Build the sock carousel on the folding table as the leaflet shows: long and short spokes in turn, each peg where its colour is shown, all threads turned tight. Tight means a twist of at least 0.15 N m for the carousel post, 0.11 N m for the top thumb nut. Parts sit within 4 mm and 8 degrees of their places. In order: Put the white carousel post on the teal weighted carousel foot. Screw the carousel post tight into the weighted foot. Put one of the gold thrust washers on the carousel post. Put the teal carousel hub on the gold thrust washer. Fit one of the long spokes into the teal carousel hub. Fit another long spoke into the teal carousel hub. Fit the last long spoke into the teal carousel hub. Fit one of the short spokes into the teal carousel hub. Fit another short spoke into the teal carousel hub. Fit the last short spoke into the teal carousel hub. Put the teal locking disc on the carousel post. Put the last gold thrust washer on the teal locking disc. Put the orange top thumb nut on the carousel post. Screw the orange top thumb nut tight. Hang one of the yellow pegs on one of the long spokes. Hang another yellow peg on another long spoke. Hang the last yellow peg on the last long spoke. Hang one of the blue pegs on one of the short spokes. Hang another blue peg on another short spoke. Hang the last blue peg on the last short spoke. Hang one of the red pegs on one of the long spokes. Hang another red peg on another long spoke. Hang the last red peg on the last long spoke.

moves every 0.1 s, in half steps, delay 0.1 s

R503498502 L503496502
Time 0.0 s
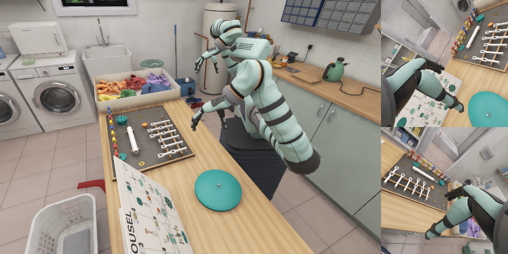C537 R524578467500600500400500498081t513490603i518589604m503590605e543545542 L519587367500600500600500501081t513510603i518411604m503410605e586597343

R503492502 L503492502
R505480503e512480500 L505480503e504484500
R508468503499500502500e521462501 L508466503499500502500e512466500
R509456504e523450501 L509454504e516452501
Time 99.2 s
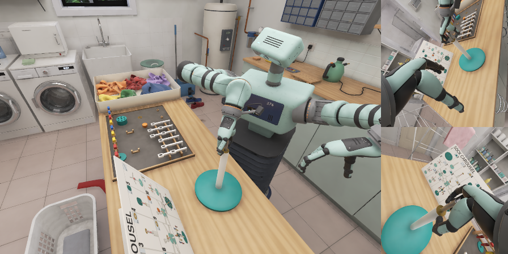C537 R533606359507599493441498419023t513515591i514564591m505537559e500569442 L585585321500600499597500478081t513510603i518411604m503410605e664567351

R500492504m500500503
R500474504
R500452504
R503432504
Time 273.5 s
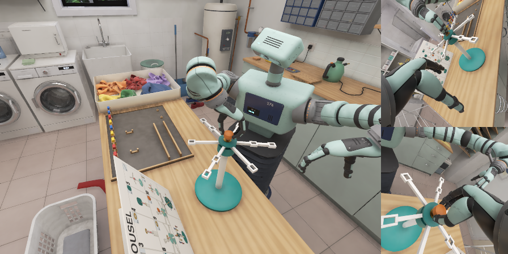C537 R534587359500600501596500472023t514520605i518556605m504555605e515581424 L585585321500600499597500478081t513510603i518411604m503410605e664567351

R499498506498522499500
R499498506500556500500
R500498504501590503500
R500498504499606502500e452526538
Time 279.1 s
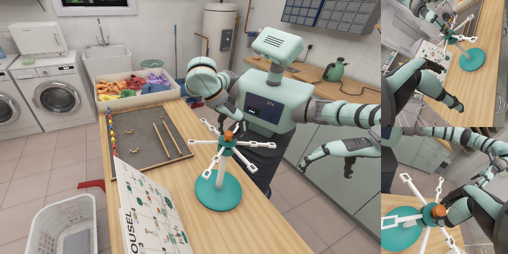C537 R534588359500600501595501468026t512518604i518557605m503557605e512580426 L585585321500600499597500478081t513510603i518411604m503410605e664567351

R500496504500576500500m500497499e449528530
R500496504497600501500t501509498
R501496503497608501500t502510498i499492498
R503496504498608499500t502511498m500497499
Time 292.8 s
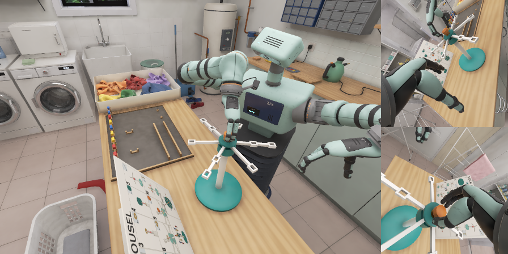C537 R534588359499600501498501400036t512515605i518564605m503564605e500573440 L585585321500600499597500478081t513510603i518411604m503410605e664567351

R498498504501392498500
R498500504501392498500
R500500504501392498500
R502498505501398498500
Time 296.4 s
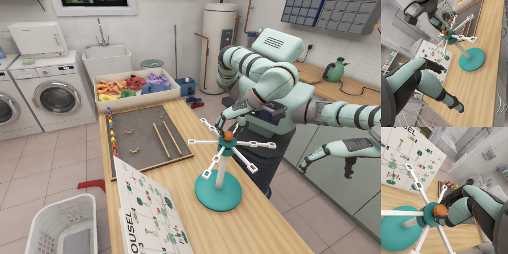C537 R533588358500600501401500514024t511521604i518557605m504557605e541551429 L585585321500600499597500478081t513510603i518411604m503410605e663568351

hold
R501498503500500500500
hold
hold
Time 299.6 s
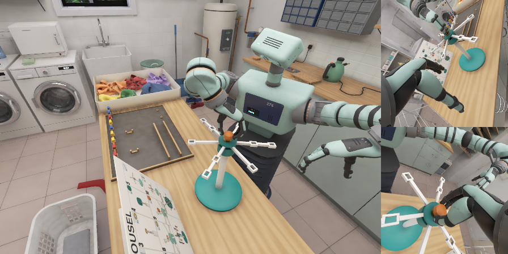C537 R534588359500600500596500472026t512520605i518558605m503558606e512578427 L585585321500600499597500478081t513510603i518411604m503410605e664568351

R499498506500502500500t500501500i500499500m500499500
R498498504500504500500t501505499i500497499m500498499
R498498504500510500500t501510497i499493498m500497498
R500498504500522500500t502513497i499491498m500495498
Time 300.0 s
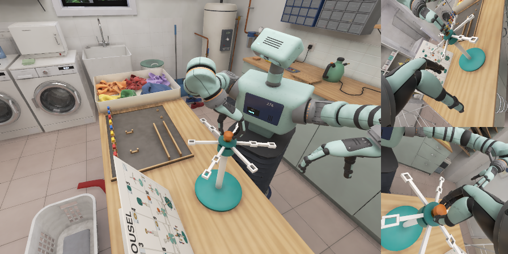C537 R533588359500600500595500470025t512520605i518558605m503558606e512579427 L585585321500600499597500478081t513510603i518411604m503410605e664568351

R500498504500556500500t501512497
R500496504500590500500
R500496504500606500500t501512497e450502551
R501496503498608499500
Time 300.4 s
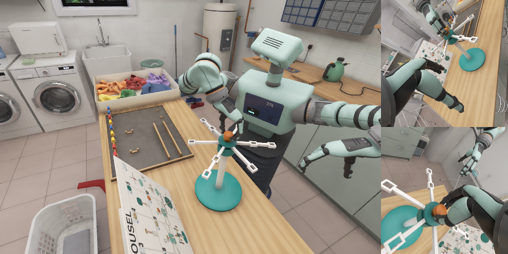C537 R534588359499600501569501427023t512521604i518558605m503557605e503581434 L585585321500600499597500478081t513510603i518411604m503410605e664568351

R501496503497608501500
R501496503497610501500
R501498503498610499500
R499498502500608500500
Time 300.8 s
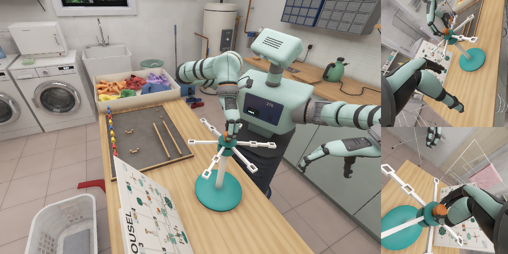C537 R534588359500600501492501400023t512521604i518557605m503557605e499572442 L585585321500600499597500478081t513510603i518411604m503410605e664568351

R500496500500608500500
R499496502499610502500
R497498501499610502500
R497498501501608503500
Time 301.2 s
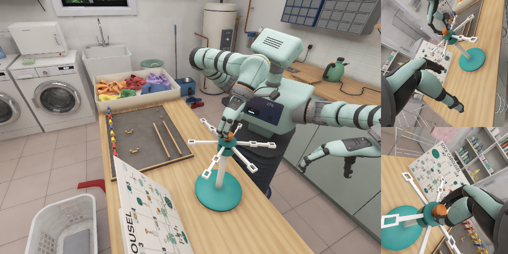C537 R534588359501600501421501439023t512521604i518557605m503557605e513555440 L585585321500600499597500478081t513510603i518411604m503410605e664568351

R496498503501608503500
R498496504501602503500
R498496504499562502500
R501496503499520502500
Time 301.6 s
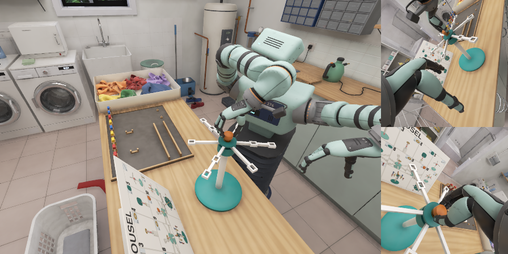C537 R533588358500600501400500510023t511520604i518556605m503556605e538549431 L585585321500600499597500478081t513510603i518411604m503410605e663568351

R499496506
R500496504500500500500
hold
hold
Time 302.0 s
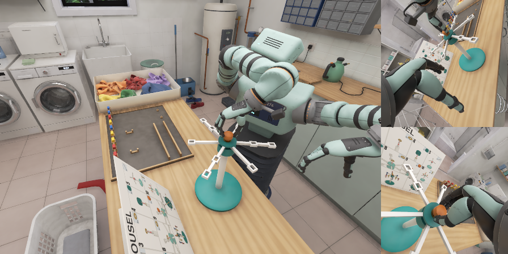C537 R533588359500600500401500514023t511520604i518556605m503556605e542550429 L585585321500600499597500478081t513510603i518411604m503410605e663568351

R500496504500498500500t502511498i500495499m500497499
R500496504500494500500t501504500i500498500m500499500
R500496504500486500500t500499500i500501500m500501500
R500498504501474498500t500499500i500501500m500501500
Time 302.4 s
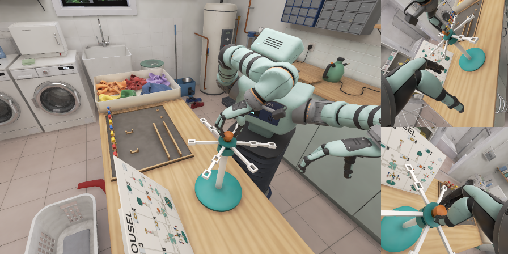C537 R533588359499600500400499509025t512519605i518557606m503557605e540549430 L585585321500600499597500478081t513510603i518411604m503410605e663568351

R500500504501442498500t500498500i500502500m500502500e432500524
R500498504501410498500t500498500i500502500m500503500
R500496504499396497500t500495500i500505500m500505500
R500496504498392499500t500497500
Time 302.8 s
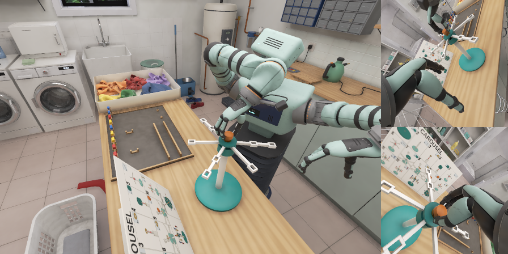C537 R534588359500600501408500460030t512517605i518559606m503559605e527549435 L585585321500600499597500478081t513510603i518411604m503410605e663568351

R502496505498392499500t501499500
R502498505501392498500
R502498505501392498500
R500498504501392498500
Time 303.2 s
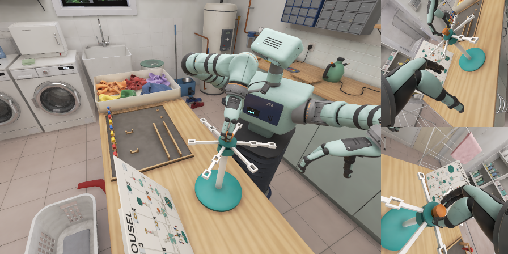C537 R534588359499600501467501405035t512515605i518563606m503563605e505561442 L585585321500600499597500478081t513510603i518411604m503410605e664568351

R498500504501392498500
R500500504502390496500
R500500504502390496500
R500500504501392498500
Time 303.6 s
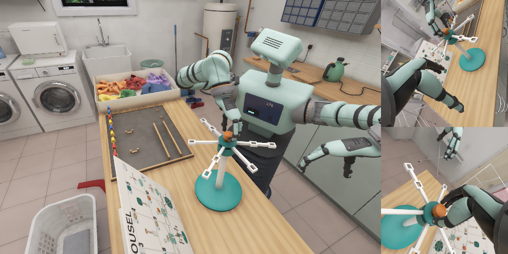C537 R533588360499600501548501412035t512515605i518563606m503563605e498577440 L584585321500600499597500478081t513510603i518411604m503410605e664568351

R501498503501392498500
R501498503501400498500
R503500504498438499500
R504498504500478500500
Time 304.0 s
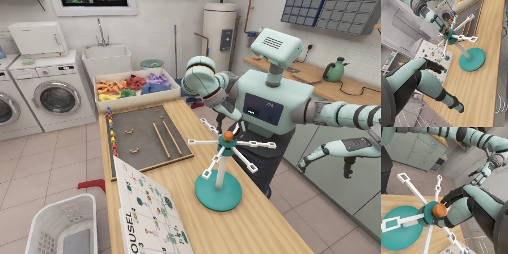C537 R533588359500600500595500468035t512515605i518563606m503563605e509579429 L585585321500600499597500478081t513510603i518411604m503410605e664568351

hold
hold
hold
R500498504
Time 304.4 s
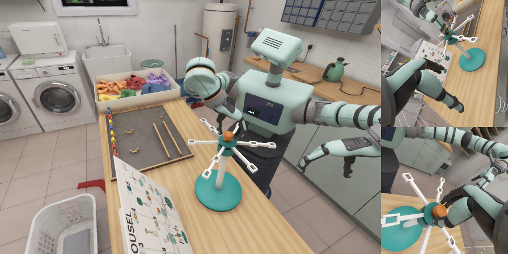C537 R533588360500600500596500473035t512515605i518563606m503563605e512578427 L584585322500600499597500478081t513510603i518411604m503410605e664568351

Rt500507500i500494500m501495500
R501498503
Rt500506500i500493500m500494500
R500498504499502502500t500501500i500498500m500494500
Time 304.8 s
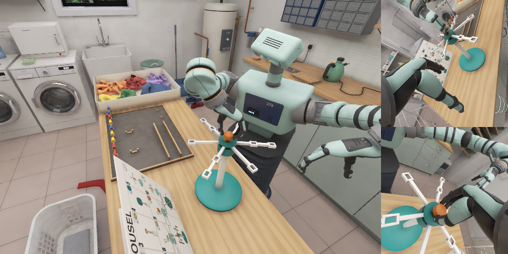C537 R534588359500600501596500472026t513520605i518559606m504558606e512578427 L585585321500600499597500478081t513510603i518411604m503410605e664568351

Rt500502499i500497499m500499499
R500498504500502500500t501507498i500494498m500499499
R500498504500506500500t501512497i500492498m500498499
R500498504498512499500t501513497i499492498m500497499
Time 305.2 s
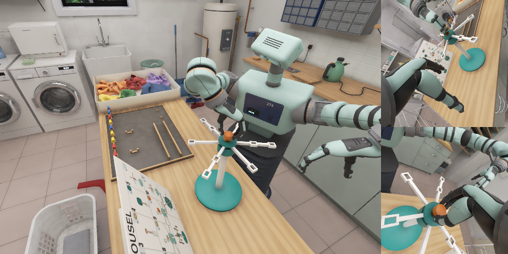C537 R534588359499600501596501471025t513520605i518558605m503558605e512578427 L585585321500600499597500478081t513510603i518411604m503410605e664568351

R500498504500538500500i499492498
R500498504500576500500t501510498i499493498
R500498504500600500500e444510548
R501498503498608499500t502512497i500492498
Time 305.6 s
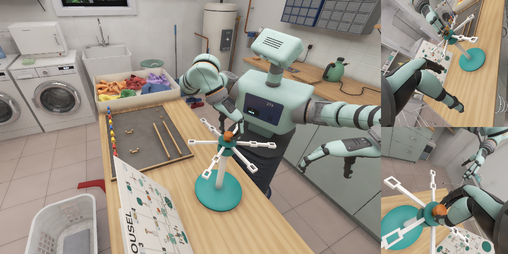C537 R534588359499600501576501435024t512521604i518557605m503557605e504580432 L585585321500600499597500478081t513510603i518411604m503410605e664568351

R501496503497608501500t502513497i500491498m500496499
R501496503497608501500
R502496501498608499500i499491498
R502498501498608499500
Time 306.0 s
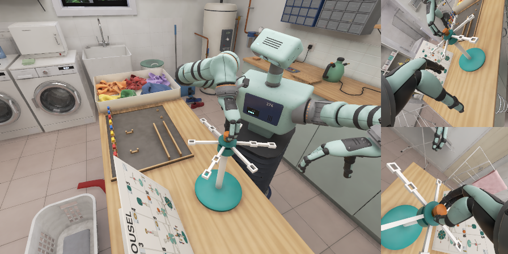C537 R534588359499600501503501400023t512521604i519557605m503557605e499573441 L585585321500600499597500478081t513510603i518411604m503410605e664568351

R500498500498610499500
R500496500499610502500
R499496502499608502500
R497498501499608502500
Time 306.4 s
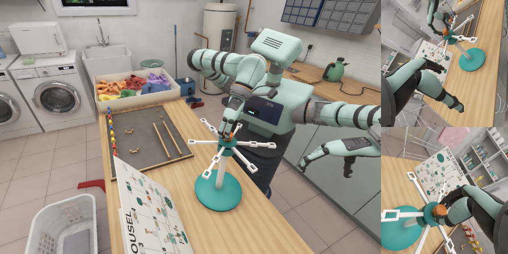C537 R534588359501600500421501438023t511521604i518557605m503557605e516553439 L585585321500600499597500478081t513510603i518411604m503410605e663568351

R497498501501610503500
R496498503502610501500
R499496502499584502500
R501496503498538504500t504514497
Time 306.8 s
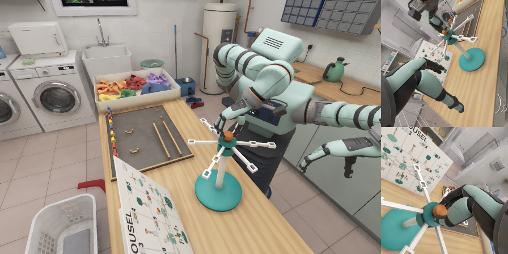C537 R533588358500600500400500510023t511520604i518556605m503557605e540550430 L585585321500600499597500478081t513510603i518411604m503410605e663568351

hold
R500496504500500500500
hold
hold
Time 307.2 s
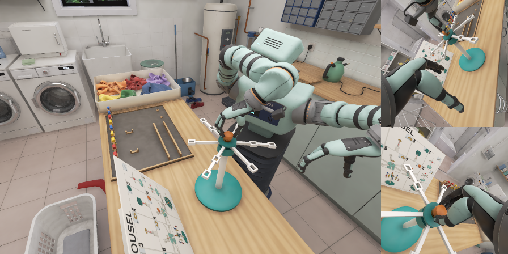C537 R533588359499600500401499514024t512520605i518556605m503556605e542550429 L585585322500600499597500478081t513510603i518411604m503410605e663568351

Rt502507498i500496499m500499499
R501496503501494498500t500499500i500499500m500499500
R501496503501486498500i500501500m500501500
R501498503500474500500t500499500i500502500m500502500
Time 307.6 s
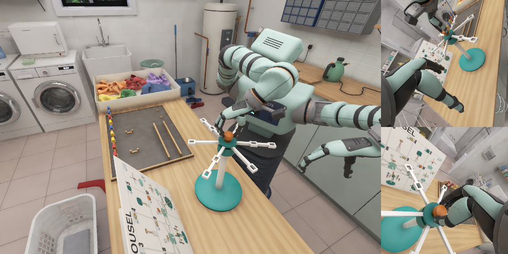C537 R533588359500600500400500509026t511518605i518557606m503557605e540549430 L585585321500600499597500478081t513510603i518411604m503410605e663568351

R501500503501440498500t500499500i500502500m500503500
R502498505503408499500t500498500i500503500m500503500e393510538
R501496507500394500500t501496500i500505500m500504500
R499496506499392497500t501497500
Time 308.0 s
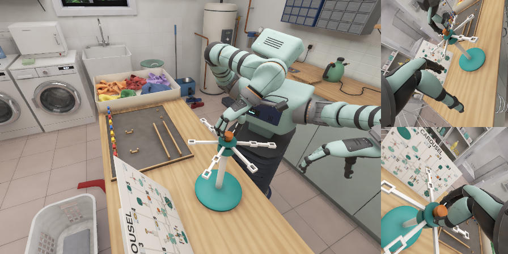C537 R534588358499600501408500460030t511517605i518560606m503560605e527549435 L585585321500600499597500478081t513510603i518411604m503410605e663568351

R500496504501392498500t501499500
R503496504501390498500
R503498504501390498500
R500498504501390498500m501501500
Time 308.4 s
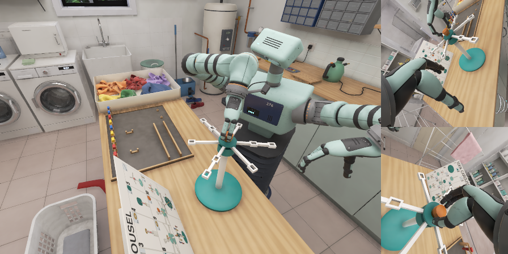C537 R534588359499600501477501403035t512515605i518563606m503563605e502566442 L585585321500600499597500478081t513510603i518411604m503410605e664568351

R497498505499392497500
R499500506499392497500
R500500504501390498500
R500498504503390499500
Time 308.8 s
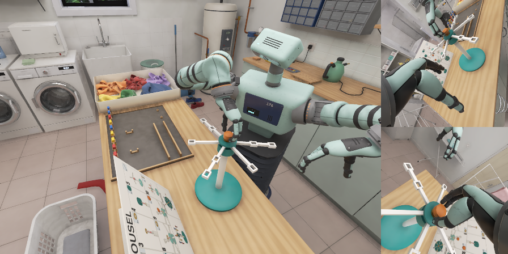C537 R534588359499600500556501417035t512515605i518563606m504563605e499579438 L584585321500600499597500478081t513510603i518411604m503410605e664568351

R501498503501392498500
R501498503501400498500
R500498504500436500500
R502498505500478500500
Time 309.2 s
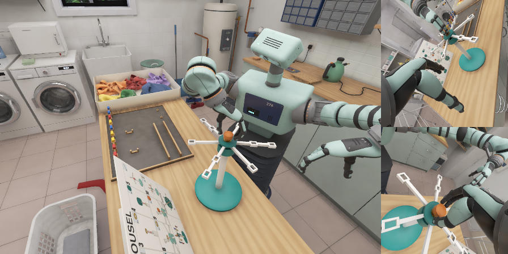C537 R533588359500600500596500471035t512515605i518563606m504564605e511578427 L585585321500600499597500478081t513510603i518411604m503410605e664568351

hold
hold
hold
hold
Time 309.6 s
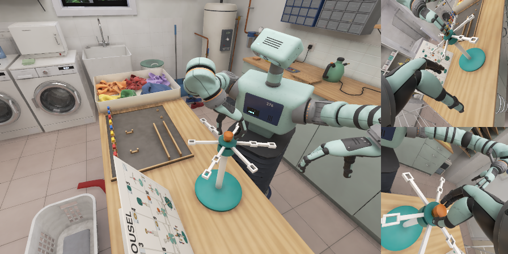C537 R533588359500600500596500473035t512515605i518563606m504564605e512578427 L584585322500600499597500478081t513510603i518411604m503410605e664568351

Rt501506500i500494500m500495500
R503498504
Ri500494500m500495500
R500498504500502500500t500500499i500494500m500495500
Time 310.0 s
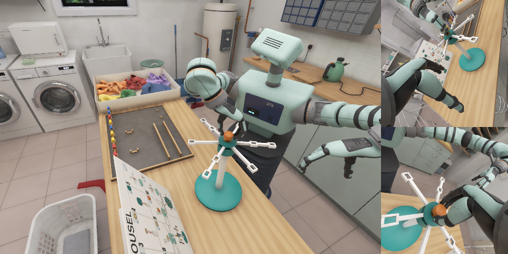C537 R534588359500600500596500472027t513519605i518559606m504559605e512578427 L585585321500600499597500478081t513510603i518411604m503410605e664568351

Ri500499500m500495500
R500498504500504500500m500495500
R500498504500510500500t500504500i499496499m500500499
R500498504500522500500t501509499i499492498m500499499
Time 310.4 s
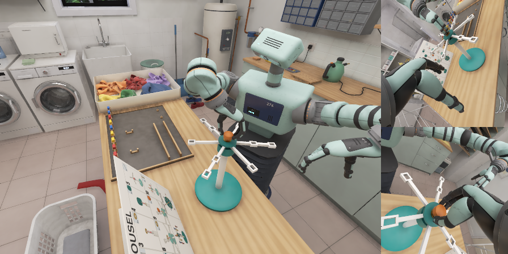C537 R534588359500600500595500470026t513518604i518557606m504556606e512578427 L585585321500600499597500478081t513510603i518411604m503410605e664568351

R499498506500556500500t501510499
R500498504499590502500t501510498m500498499
R500496504497606501500t502510498i500492498m500497499
R501498503498608499500t502511498i500491498
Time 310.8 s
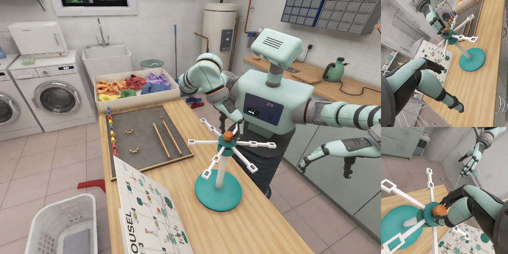C537 R534588359498600501569502427024t512520604i518556606m504557605e503580434 L584585321500600499597500478081t513510603i518411604m503410605e664568351

R501498503498608499500t502512497i499490497m500496498
R501496503498610499500e508446520
R501496503497610501500m500496499
R502498501497608501500
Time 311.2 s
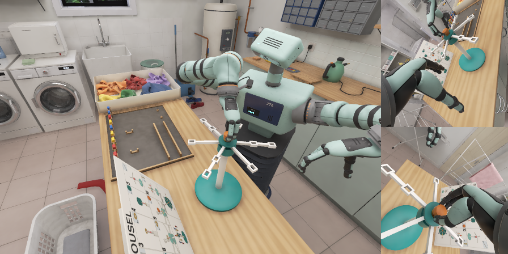C537 R534588359500600501482501402024t512520604i518556605m504556605e501567442 L585585321500600499597500478081t513510603i518411604m503410605e664568351

R501496503497608501500
R499496502499610502500
R499496502499610502500
R499496502499612502500
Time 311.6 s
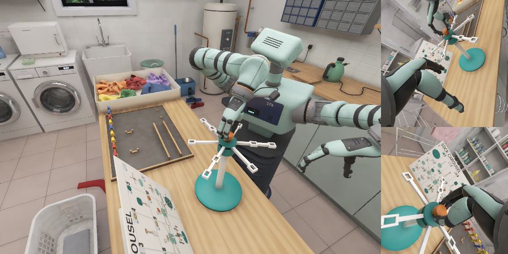C537 R534589359501600501422501438023t511520604i518556605m504556605e513554440 L585585321500600499597500478081t513510603i518411604m503410605e664568351

R499498502501612503500
R499496502501602503500
R501494503498562504500
hold
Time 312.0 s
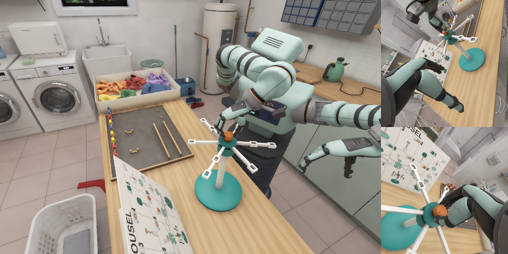C537 R533588358500600500401500512024t511520604i518556605m503557605e541550429 L585585321500600499597500478081t513510603i518411604m503410605e663568351

Rt505512498i500491498
hold
Rt503510498i500493498m500497499
Rt500503499i499498499m500499499
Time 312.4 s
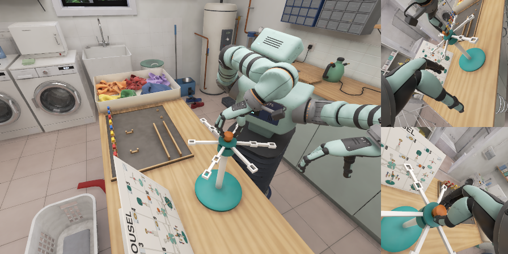C537 R533588359500600500401500513024t512520604i518556606m504556605e542550429 L585585322500600499597500478081t513510603i518411604m503410605e663567351

R501496503500496500500t499499500i499500500m500501500
R501496503500488500500t499499500i500501500m500501500
R501498503500474500500t500498500i500502500m500502500
R501498503501442498500t500498500i500502500m500503500
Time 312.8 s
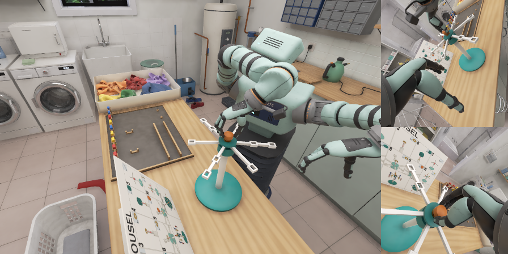C537 R533588358499600500400499503027t511518604i518558606m503558605e539549431 L585585321500600499597500478081t513510603i518411604m503410605e664568351

R502498505501410498500t500496500i500504500m500504500
R501496507498394499500t500498500
R499496506499390497500t501499500i500503500m500503500e384550536
R500496504501392498500i500502500
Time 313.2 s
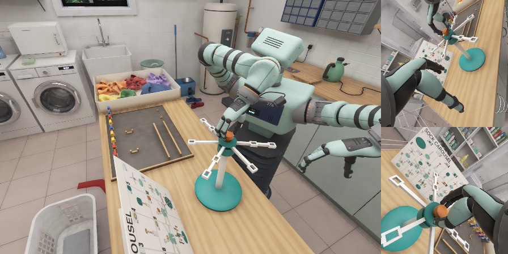C537 R534588359499600501419500442034t511515604i518561606m503562605e522550438 L585585321500600499597500478081t513510603i518411604m503410605e664567351

R501498503501392498500m500501500
R503498504501392498500t501500500
R499498506499392497500
R499498506499392497500
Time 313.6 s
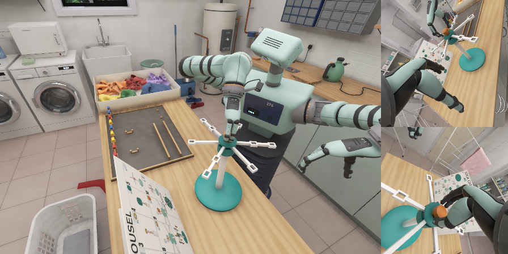C537 R534588359499600500498500400035t512515604i518563606m503563605e500569443 L585585321500600499597500478081t513510603i518411604m503410605e664568351

R497500505501392498500
R498500504501392498500
R501500503501392498500
R501500503503392499500
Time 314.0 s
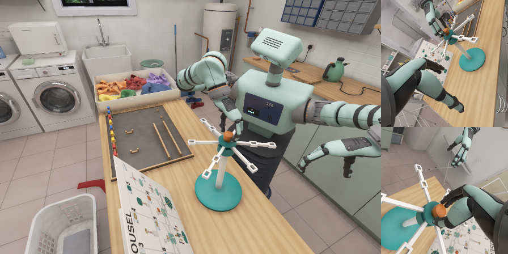C537 R534588359499600500565500424035t512515604i518563606m503563605e499579438 L584585321500600499597500478081t513510603i518411604m503410605e664568351

R500498504503400499500
R502498505500438500500
R504498504500478500500
hold
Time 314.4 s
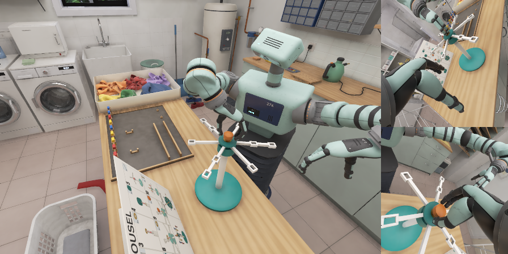C537 R534588359500600500596500472035t512515604i518563606m503563605e511578427 L585585321500600499597500478081t513510603i518411604m503410605e664568351

R499498506
hold
hold
Rt501505500i500494500m500495500
